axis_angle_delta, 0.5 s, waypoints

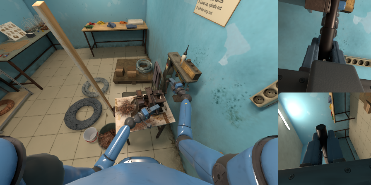R 735 -287 321, 95 30 -5, -5 -1 -100, 16. L 463 -132 303, 51 -86 0, 0 0 100, 25. Base. Head 0 50. Camera 108 0 907, 64 0 -77, 0 -100 0

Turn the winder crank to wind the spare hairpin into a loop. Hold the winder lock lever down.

right position: -11.6 -2.3 5.4; rotation: 0.69 0.61 -0.39 0.1; gripper: 0.0
left position: -0.1 0.0 -0.1; rotation: 0.98 0.05 0.20 0.1; gripper: 1.6
base: 0.0 0.0 0.0
